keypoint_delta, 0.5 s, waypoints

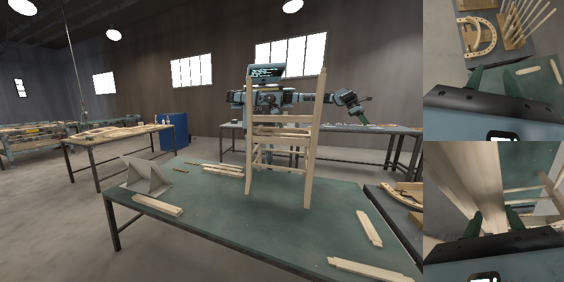R 477 186 1116, 29 91 -31, 45 15 88, 51. L 1012 175 1062, 36 82 -45, -78 0 -62, 43. Base. Camera 1248, -1 24 97, 100 4 0

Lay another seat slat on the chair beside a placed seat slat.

R498507499504502510495498492 L500500500 B500500500
